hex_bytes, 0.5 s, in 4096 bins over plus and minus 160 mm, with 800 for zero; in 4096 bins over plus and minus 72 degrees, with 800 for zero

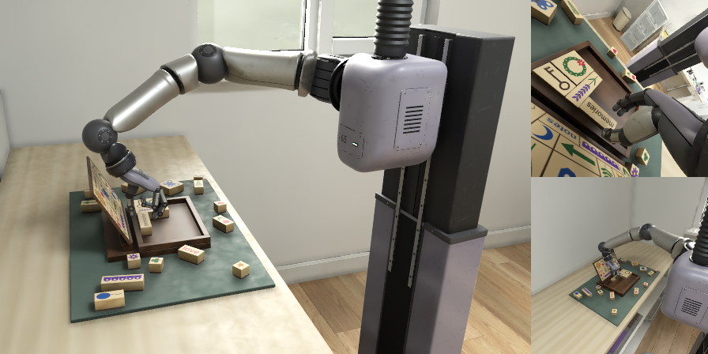R -255 509 1042, -10 99 -4, 97 10 23, 33, tips 13 16 105, 20 62 105, 6 62 106, -8 34 55. Base. Camera 580, 1 37 93, 100 -3 0

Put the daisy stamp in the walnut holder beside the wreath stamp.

7F38057FA7FE80281D8EE7FD7DF7FF8008258007F4824800800800800800800800
